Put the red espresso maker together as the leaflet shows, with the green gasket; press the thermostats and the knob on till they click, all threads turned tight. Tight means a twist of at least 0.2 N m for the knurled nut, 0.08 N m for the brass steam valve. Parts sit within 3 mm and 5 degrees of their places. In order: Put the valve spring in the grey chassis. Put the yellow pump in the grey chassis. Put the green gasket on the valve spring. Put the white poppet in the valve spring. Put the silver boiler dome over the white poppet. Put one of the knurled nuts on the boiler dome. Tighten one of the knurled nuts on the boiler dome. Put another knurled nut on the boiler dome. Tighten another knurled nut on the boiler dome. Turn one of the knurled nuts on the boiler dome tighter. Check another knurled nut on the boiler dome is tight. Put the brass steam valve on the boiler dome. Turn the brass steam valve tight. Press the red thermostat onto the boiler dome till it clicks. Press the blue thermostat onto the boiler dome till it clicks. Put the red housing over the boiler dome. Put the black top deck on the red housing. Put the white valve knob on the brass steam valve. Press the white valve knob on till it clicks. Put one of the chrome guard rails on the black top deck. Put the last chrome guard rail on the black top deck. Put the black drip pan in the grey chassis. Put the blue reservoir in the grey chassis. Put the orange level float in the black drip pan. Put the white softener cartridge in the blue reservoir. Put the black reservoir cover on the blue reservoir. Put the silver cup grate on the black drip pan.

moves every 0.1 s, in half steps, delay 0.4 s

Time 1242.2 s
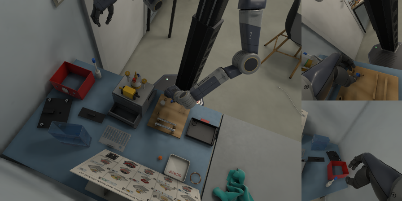C561 R452663446478597486418474448030t515524624i524569626m507569625r490540566l479539560e514677511 L544753392497600507537507407021t515471624i524435626m506436625r490460566l479461560e610664391

L503500501
hold
hold
hold
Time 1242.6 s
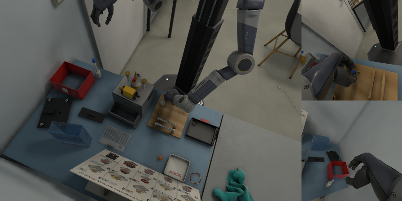C561 R452663446478597486418474448030t515524624i524569626m507569625r490540566l479539560e514677511 L544757392497600507537507407021t515471624i524435626m506436625r490460566l479461560e607665391

Lt500495500i500506500m500505500
L501498502
Li500506500m500505500
Lt500496500i499506500m500505500
Lt500496500i500506500m500505500
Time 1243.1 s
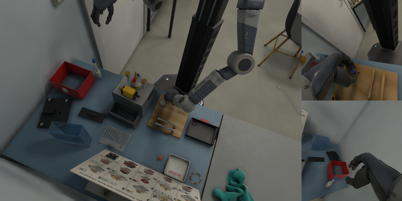C561 R452663446478597486418474448030t515524624i524569626m507569625r490540566l479539560e514677511 L544757392497600507537507407021t515471624i524435626m506436625r490460566l479461560e607665391

Lt500498500i500506500m500503500
Lt501497499i499503499m500502499
Lt501489496i498505497m499505497r500500498l500499498
Lt502482493i498507496m499508495r500500497l501500497
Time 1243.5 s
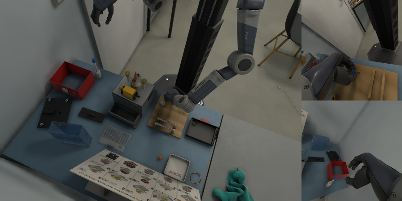C561 R452663446478597486418474448030t515524624i524569626m507569625r490540566l479539560e514677511 L544757392497600507537507407008t515466625i524443626m507442626r490460566l479461560e607665391

Lt502486495i499506497m499506497
Lt501488496r500500497l501500497
Lr500500497
Li498506498l500500498
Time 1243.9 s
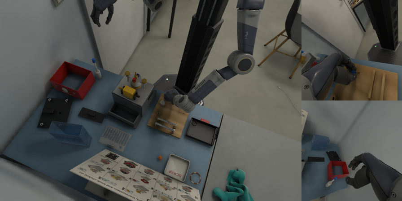C561 R452663446478597486418474448030t515524624i524569626m507569625r490540566l479539560e514677511 L544757392497600507537507407006t515465624i524445625m506443625r490460565l479461559e607665391

Lr500500497l500500498
hold
Lr500499497l500499498
hold
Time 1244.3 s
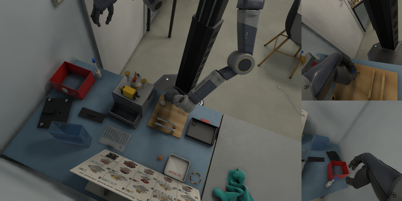C561 R452663446478597486418474448030t515524624i524569626m507569625r490540566l479539560e514677511 L544757392497600507537507407005t515464624i524445625m506443625r490460561l479461555e607665391

L501496502
L501476502r499499499l500499499
L501450502
L501422502e543486487
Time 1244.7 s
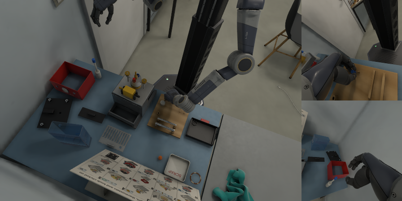C561 R452663446478597486418474448030t515524624i524569626m507569625r490540566l479539560e514677511 L544757392497600507537507407005t515464624i524445625m505443625r491459558l479460553e607665391

L501402502r500499499l500499499e546480483
L501394502502498499500t501486495i498508497m500507497e541478483
L499394503502494499500t501485495m500508497r500499499e535478485
L493394504502494499500t501484494i498509497m500509496r500499499e527478482
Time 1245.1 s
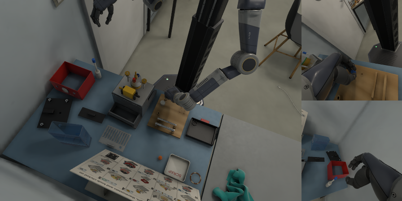C561 R452663446479597486418474448030t515524624i524569626m507569625r490540566l479539560e514677511 L544744392497600506537507407005t515464624i524445625m505443625r490458557l478459552e614663390

L484396504502494499500e513478479
L468402509500492500500e494478473
L451410514500492500500
L429434522502494499500
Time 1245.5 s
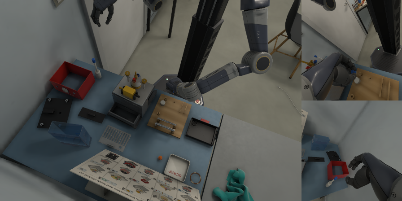C561 R452663446478597486418474448030t515524624i524569626m507569625r490540566l479539560e514677511 L543721392497600506540507409004t515464624i524445625m506443625r490457556l478458551e622658387

L411458525502494499500
L402472526500492500500e417484476
L400478527499492503500e415480479
L400480527499494503500
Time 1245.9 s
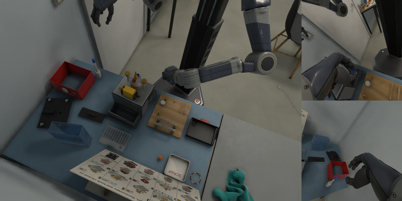C561 R452663446478597486418474448030t515524624i524569626m507569625r490540566l479539560e514677511 L532705395497600507545507411004t515464624i524446625m506443625r490457556l478458551e617654380

L403482528501494502500
L411492525501492502500
L424506520499494503500
L454518512499496503500
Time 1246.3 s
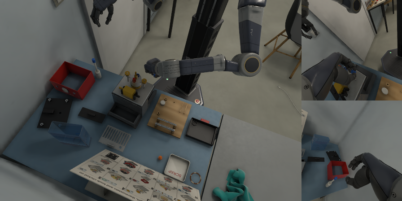C561 R452663446478597486418474448030t515524624i524569626m507569625r490540566l479539560e514677511 L510699401497600507549507413004t515464624i524446625m506443625r490457556l478458551e598650376

L486522503
L503516498
hold
hold
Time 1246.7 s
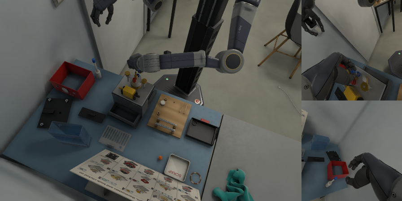C561 R452663446478597486418474448030t515524624i524569626m507569625r490540566l479539560e514677511 L493700405497600507553508415004t515464624i524446625m506443625r490457556l478458551e583648378

hold
hold
hold
hold
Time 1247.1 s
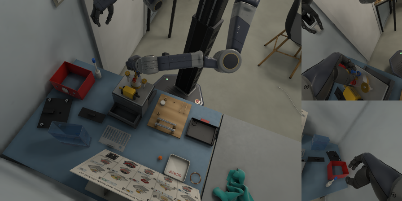C561 R452663446478597486418474448030t515524624i524569626m507569625r490540566l479539560e514677511 L494702405496600507553508416004t515464624i524446625m506443625r490457556l478458551e583649379

hold
hold
hold
L502506503e496496498
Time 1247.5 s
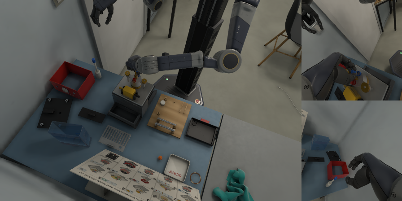C561 R452663446478597486418474448030t515524624i524569626m507569625r490540566l479539560e514677511 L493702405496600507553508416004t515464624i524446625m506443625r490457556l478458551e583649379

L501514506
L503514505
L503512505
hold
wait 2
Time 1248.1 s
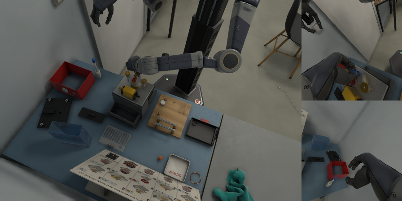C561 R452663446479597486418474448030t515524624i524569626m507569625r490540566l479539560e514677511 L493704405496600507553508416004t515464624i524446625m506443625r490457556l478458551e583649379

hold
hold
hold
hold
hold
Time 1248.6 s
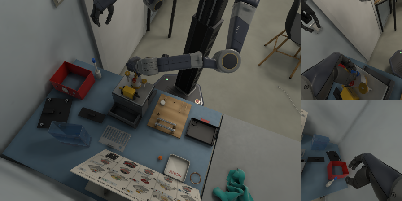C561 R452663446478597486418474448030t515524624i524569626m507569625r490540566l479539560e514677511 L493705406496600507553508416004t515464624i524446625m506443625r490457556l478458551e583650379

Lt500484494i498509496
L503500501
hold
L503502501
L501504502
L501506502502500499500
L503506501
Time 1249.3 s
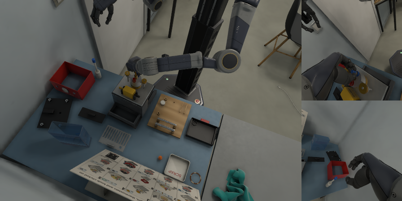C561 R452663446478597486418474448030t515524624i524569626m507569625r490540566l479539560e514677511 L493705406496600507553508416004t514464624i524446625m506443625r490457556l478458551e583650379

L503504501
hold
hold
hold
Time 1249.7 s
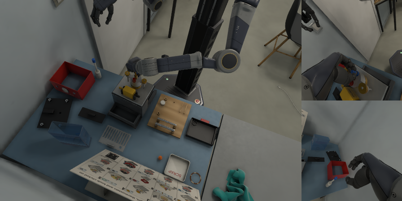C561 R452663446478597486418474448030t515524624i524569626m507569625r490540566l479539560e514677511 L493707406497600508553508416004t514464624i524446625m506443625r490457556l478458551e582650380

hold
hold
hold
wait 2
L504500502t502484495i498508497
